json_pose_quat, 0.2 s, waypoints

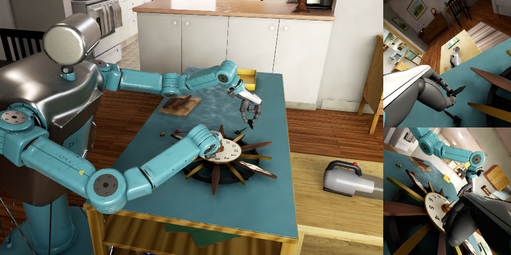R 657 55 56, 7 31 -95, 17 93 32, 0, tips 21 44 81, 16 53 126, 6 43 74. L 762 306 82, -1 0 -100, -93 -38 1, 6, tips 15 -33 124, 15 -62 125, 7 -46 63. Base. Camera 772 -872 655, -18 87 -47, 98 21 1
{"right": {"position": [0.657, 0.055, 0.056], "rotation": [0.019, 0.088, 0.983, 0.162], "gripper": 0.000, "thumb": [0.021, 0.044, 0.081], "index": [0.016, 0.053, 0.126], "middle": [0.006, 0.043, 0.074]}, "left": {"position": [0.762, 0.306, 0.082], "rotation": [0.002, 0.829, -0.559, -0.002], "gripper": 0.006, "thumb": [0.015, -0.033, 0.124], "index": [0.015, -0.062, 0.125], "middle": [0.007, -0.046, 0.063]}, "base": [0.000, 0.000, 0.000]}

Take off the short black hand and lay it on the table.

{"right": {"position": [0.657, 0.056, 0.042], "rotation": [0.016, 0.088, 0.984, 0.154], "thumb": [0.022, 0.045, 0.081], "index": [0.009, 0.058, 0.126], "middle": [0.006, 0.044, 0.074]}, "left": {"position": [0.774, 0.328, 0.049], "rotation": [0.001, 0.839, -0.544, -0.004], "gripper": 0.000, "thumb": [0.016, -0.042, 0.121], "index": [0.017, -0.051, 0.122], "middle": [0.007, -0.045, 0.063]}}
